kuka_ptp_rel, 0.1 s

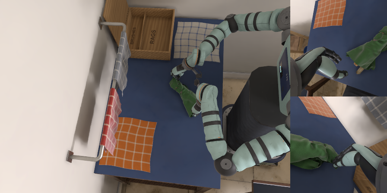R joints 50 33 -47 99 53 -90 77, 543 -90 50, -1 0 -100, 98 18 -1, 0, tips 10 33 106, 18 39 105, 3 44 107. L joints 69 47 -59 115 116 -126 172, 418 96 128, -33 -39 -86, -55 -65 51, 36, tips 13 -15 105, 18 -63 105, 3 -64 105. Torso joints 236. Base. Camera 519 560 1364, 13 -37 -92, -99 -12 -9

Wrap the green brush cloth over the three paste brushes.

R: PTP_REL {A1 0.55, A2 -0.06, A3 0.22, A4 -1.19, A5 0.28, A6 0.72, A7 -0.96}
R: SET_thumb({thumb_x 0.0, thumb_y 2.0, thumb_z -0.9})
R: SET_index({index_x -0.6, index_y -1.6, index_z -1.8})
R: SET_middle({middle_x 0.0, middle_y -1.0, middle_z -1.0})
L: GRIP(35.4)
